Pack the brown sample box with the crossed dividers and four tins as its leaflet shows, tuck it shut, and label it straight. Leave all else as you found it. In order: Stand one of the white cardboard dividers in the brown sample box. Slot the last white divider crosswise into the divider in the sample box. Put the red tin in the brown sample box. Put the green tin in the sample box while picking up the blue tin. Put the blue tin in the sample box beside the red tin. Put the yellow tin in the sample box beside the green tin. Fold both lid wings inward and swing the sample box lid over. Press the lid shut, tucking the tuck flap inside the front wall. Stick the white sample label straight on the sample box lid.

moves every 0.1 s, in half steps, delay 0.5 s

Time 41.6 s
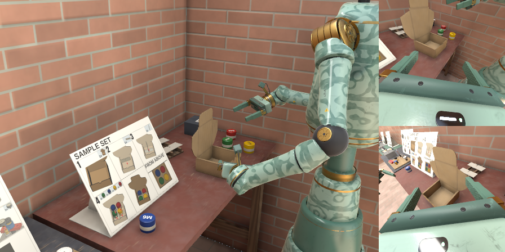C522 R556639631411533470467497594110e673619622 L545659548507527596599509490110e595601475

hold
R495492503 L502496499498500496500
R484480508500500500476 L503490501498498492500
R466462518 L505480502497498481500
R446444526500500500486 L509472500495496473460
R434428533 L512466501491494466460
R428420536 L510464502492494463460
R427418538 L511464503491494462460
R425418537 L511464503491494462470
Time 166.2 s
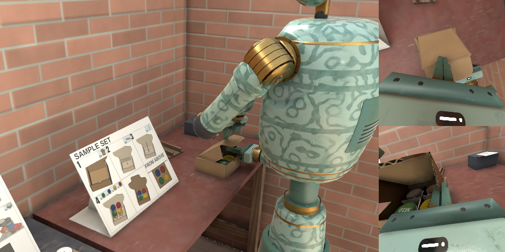C522 R545679627414502551551500586002e630618611 L539658608477588541587500549000e515611523

L492546503
L485536506
L483522507
L489508505
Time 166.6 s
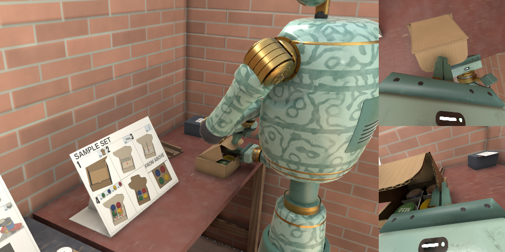C522 R545679627414502551551500586002e630618611 L549663604477588541587500549000e520614522

L500492500
L510474493
L508448494
L500430500
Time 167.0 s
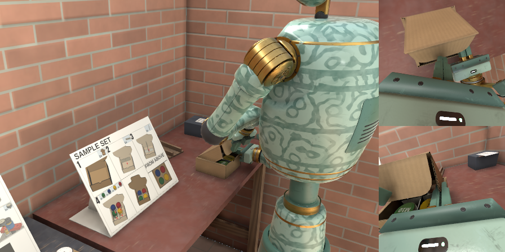C522 R545679627414502551551500586002e630618611 L548672604477588541587500549000e521615522

L476428512
L450442523
L427474532
L419506535
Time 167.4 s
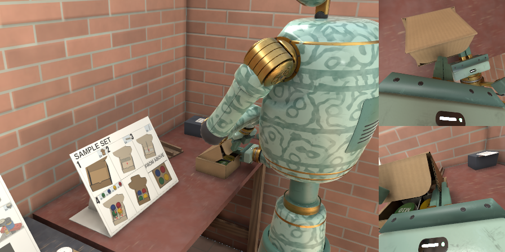C522 R545679627414502551552500586002e630617611 L548670604477588541587500549000e520615522

L435534529
R500500500500500500514 L457548518
L481544508
L496532501
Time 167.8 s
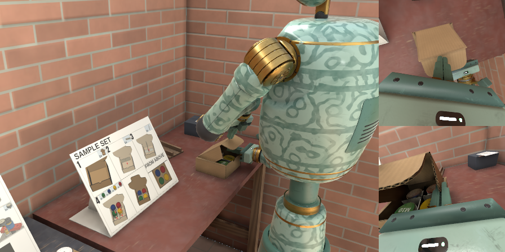C522 R545679627414502551551500586002e630618611 L542656607477588541587500549000e517612523

L502516499
R502498499 L502506499
R510498493
R522498487 L502500499
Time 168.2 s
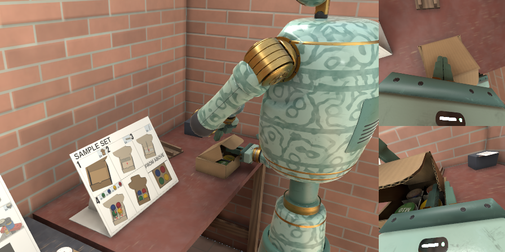C522 R545679627414502552552500586016e630618611 L530663612477588540587500550000e512608524

R540498477
R555494466
R561488454500496500500
R559478448499492498500
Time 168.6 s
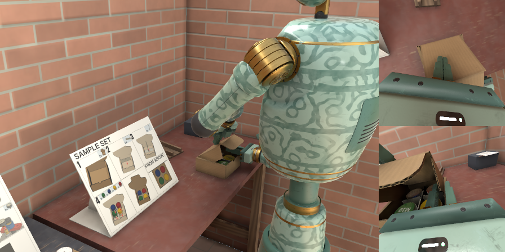C522 R545679627414502551551500586016e630618611 L530666612477588541587500549000e513609524

R547458442498486497500e549472534
R530440439498480494500
R505426448498478494500
R482422461498480494484
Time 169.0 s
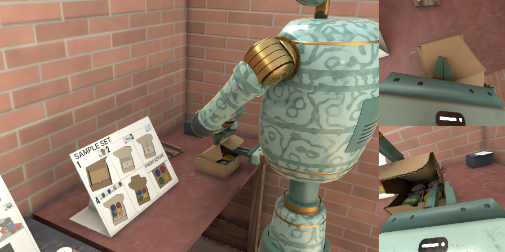C522 R554678621414503551551500586016e637618612 L530666612477588541587500549000e513609524

R463440482498486497500
R456462497499490498500
R463480504
R479492505500496500500
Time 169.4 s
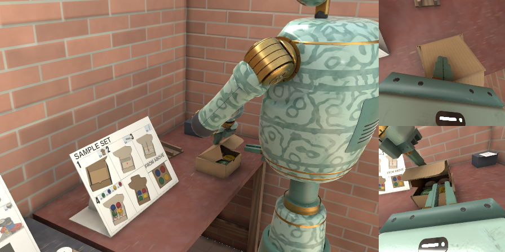C522 R563669609409507542542500591016e647612618 L530666612477588541587500549000e513609524

R492500503
hold
hold
hold
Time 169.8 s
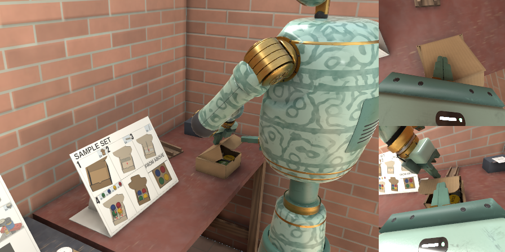C522 R556658606406510533534500594000e648606626 L530666612477588541587500549000e513609524

R498504501
R497510502
R492518503 L502502499
R489526505500502500500 L502504499
R487532506 L503504498
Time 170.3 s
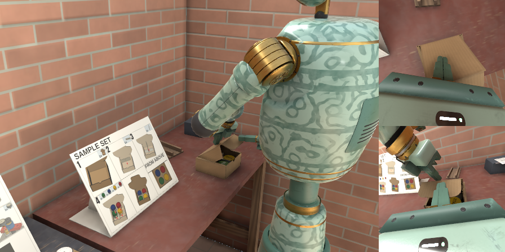C522 R554658607406510532532500595000e646605627 L530666612477588541587500549000e513609524

R487534509 L503504498
R485534510 L503506498
R485532510 L505508497
R487532509e475510489 L508510497
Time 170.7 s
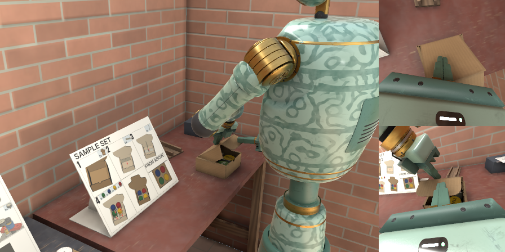C522 R553660607406510532532500595000e645606626 L530666612477588541587500549000e513609524

R490532507 L510512497
R492526506 L508512497
R495518503 L506508498
R497510502
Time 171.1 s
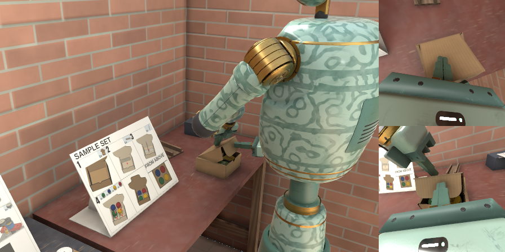C522 R550668609406510533533500594000e641609623 L530668612477588541587500549000e513609524

L503502498
hold
hold
hold
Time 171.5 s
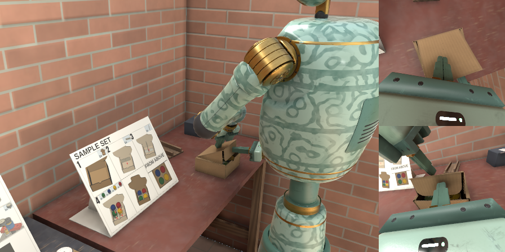C522 R548674610406510533533500594000e637612620 L532670611477588541587500550000e514610524

R497506500 L498506501
R497512500 L498512501
R499512498 L500512503
R505508497 L501510502
R519498492 L500508500
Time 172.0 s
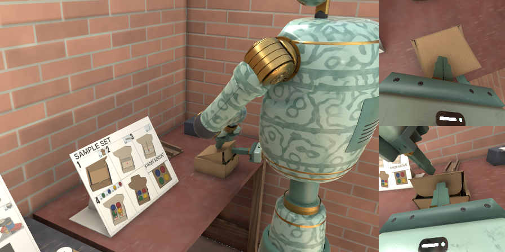C522 R548675611406510533533500594000e637612619 L532671611477588541587500549000e515610524

R537486486 L500508500
R559470480 L503512500
R569458476 L506520501
R549466483 L507524500
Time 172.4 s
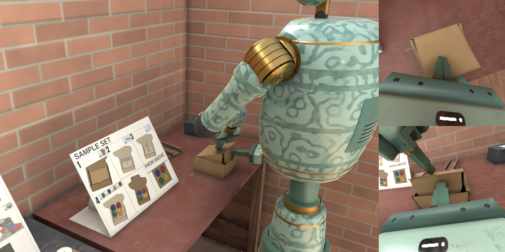C522 R548677610406510533533500594000e636613618 L532672611477588541587500549000e515610524

R523482491 L509526499
L510526500
L510524500
L507518500
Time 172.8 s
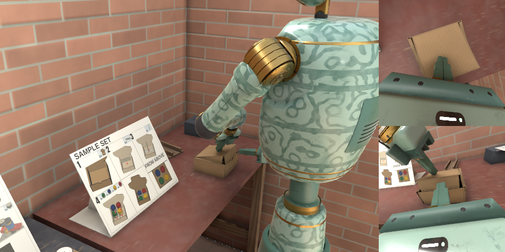C522 R558673607406511533533500594000e642612619 L533675611477588541587500549000e516611524

L504516499
L503512500
L503512500
hold
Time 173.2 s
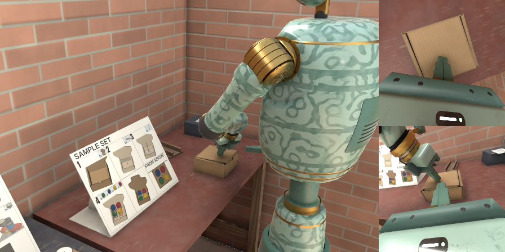C522 R562669605406511533533500594000e648610621 L535680611477588541587500549000e519612525

hold
hold
hold
R501500504
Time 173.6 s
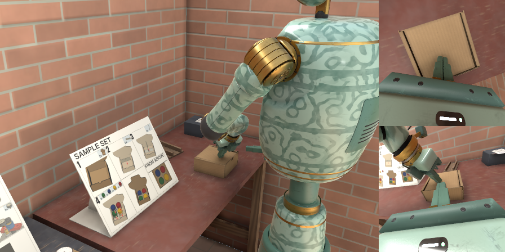C522 R562669605406510533533500594000e648610621 L535682611476588541587500549000e520612525

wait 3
R496496515505500497500 L503496498
R492494527511498492527e493482522 L504474495499498498500
R488488548518498484500e490470534 L501438494502496499500
R484484563523498481527 L499412491504498502500
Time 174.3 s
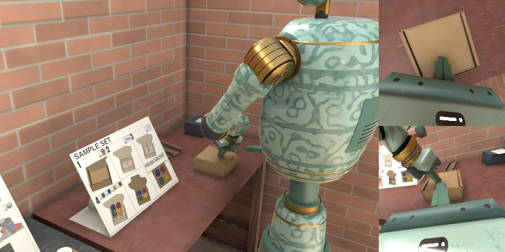C522 R562669606406510533533500594000e648610621 L535682611476588541587501549000e520612525

R480480575529498479500 L491400494511504505500
R479480581531498478500 L483400500517510507500
R479480584531498475500 L476402505523518511500
R480480583531498475500 L473404507526522513500
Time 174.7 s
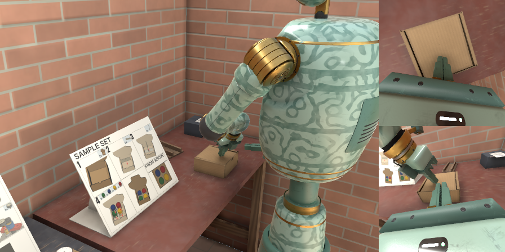C522 R561669610406512533532494594018e648608623 L536678611476588541587500550000e519612525

R479480581531498475500e482454533 L471404508529524514500
R480480583531498475500 L473408507528522512500
R479478584533498477500 L477424506524520510500
R480480583533498477500 L483444504519516509500
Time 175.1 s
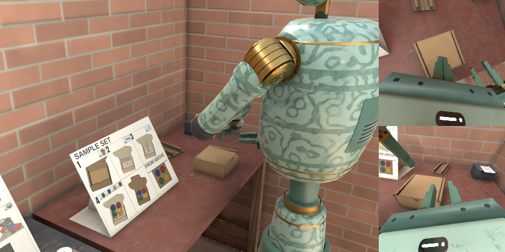C522 R557665626408519535528469591030e646600631 L534658610475583550589499546000e512611520

R480480583530498476500 L492466503511508505500
R480478583530498476500 L497484500
R480478583531498475500e468462518
R480478583531498475500e472470512 L498498501501500502500
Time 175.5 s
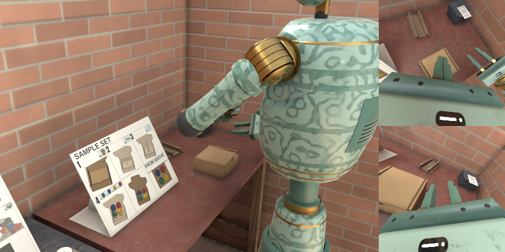C522 R552661643412526539519444581030e643590638 L529639611478570568595499531000e501605514

R480478583531498475500e479480508
R480478583531498475500
R481478584533498477500e475488503 L502500499
R480478583531498478500e471490501
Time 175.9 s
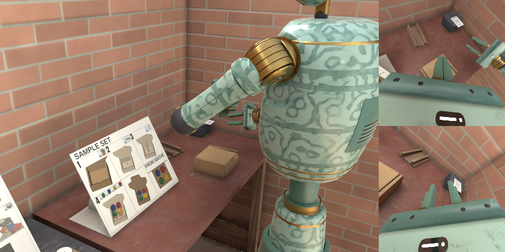C522 R548657661416531544506425566030e639583642 L527633612480565574597500526000e496602512

R482478582530498476500e467492499
R482476579530500476500e466498497
R485482569527500479500
R488486555523500484500
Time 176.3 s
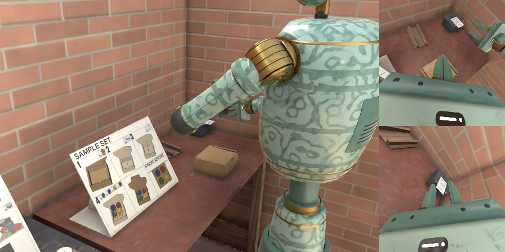C522 R544653677420534549492413549030e633578644 L527633612480564574597500526000e496602512

R493490535515500490500
R497494517
R501496504502500499500
hold
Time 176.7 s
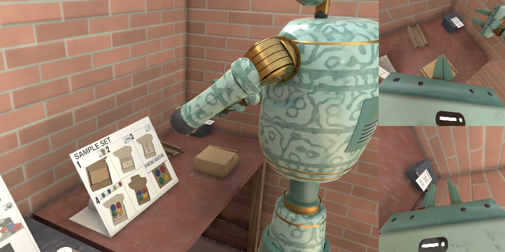C522 R539649694425535556477407528030e627576644 L527633612480564574597500526000e496602512

R502500499
hold
hold
hold
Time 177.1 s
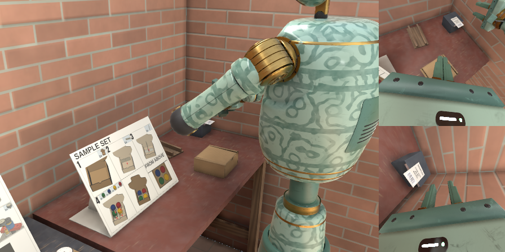C522 R537647703427535559469406517030e622577643 L527633612480564574597500526000e496602512

R500500497
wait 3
R502502499 L502502499
R502514499e510522500 L502514499e497514500
R500530497e514542502 L502530499e494528502
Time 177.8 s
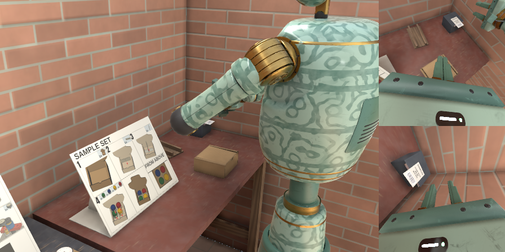C522 R538647703427535559469406517030e622577643 L527633612480564574597500526000e496602512

R502546499e514556502 L500544500e492540503
R498552501500500500500e510562500 L498552501e494542502
R501552502e507562500 L500552500e494544502
R502546499e510552503 L502546499e494542502
R502540499e509546506 L502540499e494542502
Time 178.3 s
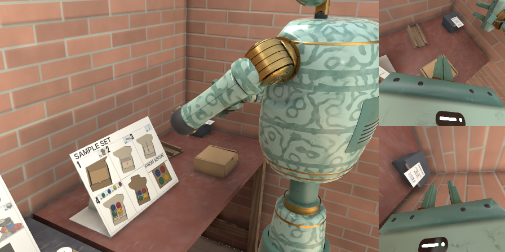C522 R538647702427535559469406517030e622578643 L527633612480564574597500526000e496603512

R500540500e509546506 L500538500499500498500e494542502
R500540500e509546506 L500540500e492542503
R500540500e510546507 L500542500e493544505
R500540500e510548507 L499542498e493546505
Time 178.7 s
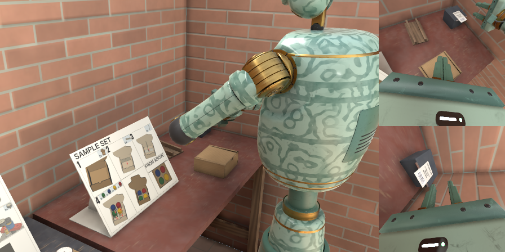C522 R537657702427535559469407517030e624591643 L527644612480564574597500526000e495612512

R500540497e513548508 L500540497e493546505
R502530499e515542511 L502530499e492544506
R500514500e516528508 L502516499501500502500e493530505
Re510512503 L500504500
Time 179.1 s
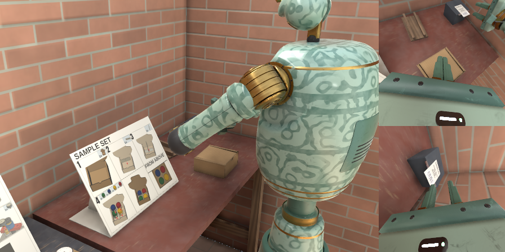C522 R538668702427535559469407517030e626601644 L527654612481565574597500526000e494621513

hold
hold
hold
hold
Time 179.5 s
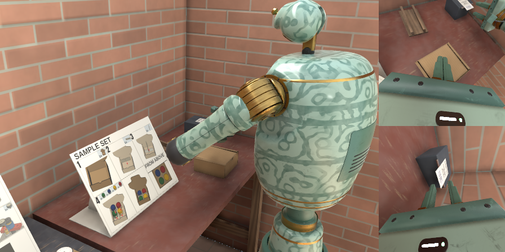C522 R538676702427535559469407517030e629611646 L527662612480565574597500526000e493630514

R494502502
R487506506
R478512513
R471516518
